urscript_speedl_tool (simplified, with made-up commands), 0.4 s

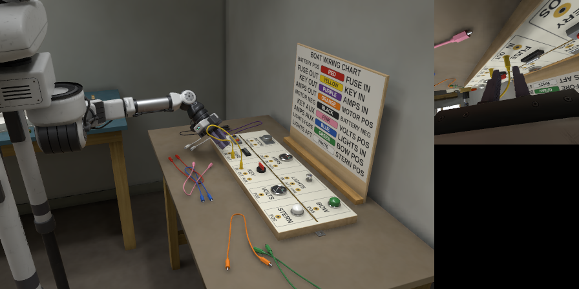R 21 620 1293, 64 67 -38, 51 -1 86, 23. Base. Camera 700, 0 43 90, 100 1 0

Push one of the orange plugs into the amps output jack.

speedl(in_tool([-0.111, 0.007, -0.128, 0.61, 0.43, 0.69]), a=5)
rq_move(202)
set_base([0.000, 0.000, 0.000])
